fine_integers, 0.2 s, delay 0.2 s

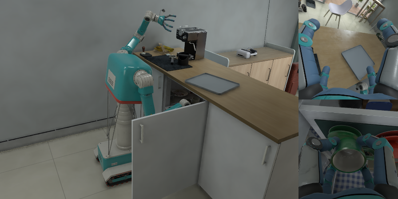R 497 -339 555, 57 -8 -82, 54 78 30, 44, tips 0 -28 123, 28 0 123, 0 30 123, -29 0 122. L 488 164 1247, 84 -48 -24, 10 -31 95, 120, tips 0 67 123, 66 0 123, 0 -66 123, -67 0 123. Base. Camera -606 -1844 1618, 37 82 -43, 92 -40 3
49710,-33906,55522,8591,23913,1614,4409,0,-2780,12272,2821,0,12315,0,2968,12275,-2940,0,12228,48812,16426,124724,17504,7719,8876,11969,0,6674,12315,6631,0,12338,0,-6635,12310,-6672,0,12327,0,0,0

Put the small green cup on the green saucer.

50230,-34089,55272,8685,24193,1531,2912,0,-1450,11739,821,-100,11519,200,970,11476,-1142,-100,11530,48794,16426,124731,17504,7719,8876,11990,0,6667,12319,6662,0,12330,0,-6668,12301,-6626,0,12319,-50,0,0
